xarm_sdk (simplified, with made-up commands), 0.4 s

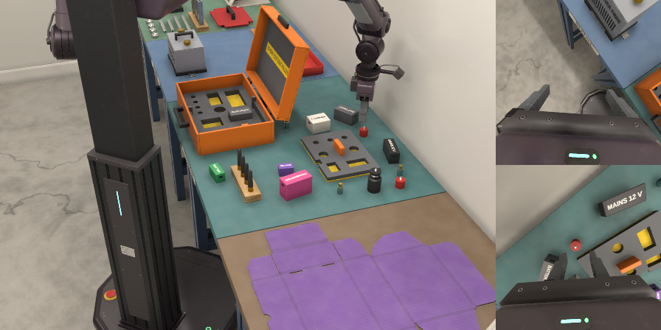R 373 -517 880, 0 1 -100, -98 -18 0, 42. L 338 336 969, 34 0 -94, 0 -100 0, 110. Base. Camera -1229 -908 1817, 74 36 -57, 42 -91 -3
right.set_servo_cartesian([373.4, -516.8, 879.9, 180.0, 0.6, -79.5])
right.set_gripper_position(328)
left.set_servo_cartesian([338.2, 335.8, 969.1, 180.0, -19.7, -0.1])
left.set_gripper_position(850)
base.move(0.0, 0.0, 0.0)

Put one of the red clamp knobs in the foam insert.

right.set_servo_cartesian([380.7, -520.8, 858.0, 180.0, 0.1, -82.7])
left.set_servo_cartesian([337.6, 335.8, 969.6, 180.0, -19.8, -0.1])
base.move(-0.1, 0.0, 0.0)
